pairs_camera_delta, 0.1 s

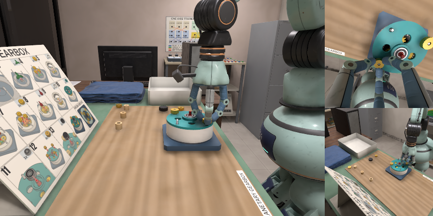R 119 25 561, 0 95 31, 18 -30 94, 18, tips 0 -17 145, 16 8 145, -14 9 146. Base. Camera 288, 1 -95 -31

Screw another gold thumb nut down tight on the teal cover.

position x=+0 y=-2 z=-1 rotation rx=+0.0 ry=+0.4 rz=+0.2 grip=+3 thumb thumb_x=+0 thumb_y=-3 thumb_z=+0 index index_x=+3 index_y=+2 index_z=+0 middle middle_x=-2 middle_y=+1 middle_z=+0 | base forward=+0 left=+0 turn_left=+0.0
